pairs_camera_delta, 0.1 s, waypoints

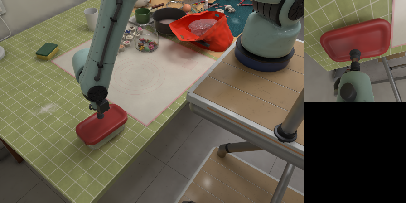R -167 47 799, 0 69 72, 71 -51 49, 40. Camera 1455, -1 -69 -72

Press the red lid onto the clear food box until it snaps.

position x=-1 y=-30 z=-31 rotation rx=+0.0 ry=-0.4 rz=-0.3
